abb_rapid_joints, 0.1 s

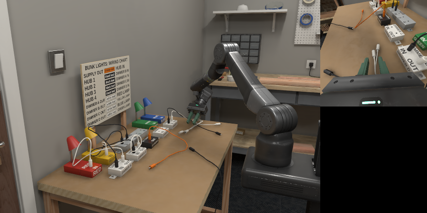R joints 44 63 58 42 95 46, 503 -293 48, 14 79 -59, 98 -18 0, 27. Torso joints 425. Base. Camera 81 1183 567, 37 -89 -27, -92 -38 -1
MoveAbsJ [44.4,62.7,58.2,42.1,94.7,45.6], vmax, fine, tool0;
g_MoveTo 27.4;
Set_torso [425.5];
Set_base [0.0,0.0,0.0];

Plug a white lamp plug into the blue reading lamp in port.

MoveAbsJ [44.5,62.7,58.3,42.4,94.7,45.6], vmax, fine, tool0;
Set_base [0.1,-0.2,0.0];
